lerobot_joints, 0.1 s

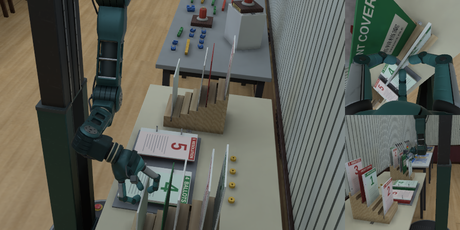R joints 87 14 89 67 -93 104, 270 -378 986, 45 1 -89, -89 -1 -45, 31, tips 0 -23 136, 21 12 137, -21 12 137. Torso joints 819. Base. Camera 445 -1264 1900, -10 82 -57, 99 16 6
{"j1.pos": 86.6, "j2.pos": 14.3, "j3.pos": 89.5, "j4.pos": 66.9, "j5.pos": -93.0, "j6.pos": 103.8, "grip.pos": 21, "thumb_x.pos": 0.0, "thumb_y.pos": -23.3, "thumb_z.pos": 136.1, "index_x.pos": 20.6, "index_y.pos": 11.9, "index_z.pos": 136.9, "middle_x.pos": -20.6, "middle_y.pos": 11.9, "middle_z.pos": 136.6, "t1.pos": 819.3, "forward.pos": 0.0, "left.pos": 0.0, "turn_left.pos": 0.0}

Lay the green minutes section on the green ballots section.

{"j1.pos": 87.0, "j2.pos": 14.1, "j3.pos": 88.5, "j4.pos": 67.0, "j5.pos": -92.9, "j6.pos": 102.5, "grip.pos": 21, "thumb_x.pos": 0.0, "thumb_y.pos": -23.3, "thumb_z.pos": 136.1, "index_x.pos": 20.6, "index_y.pos": 11.6, "index_z.pos": 137.0, "middle_x.pos": -20.7, "middle_y.pos": 12.2, "middle_z.pos": 135.8, "t1.pos": 819.3, "forward.pos": -0.1, "left.pos": 0.0, "turn_left.pos": 0.0}
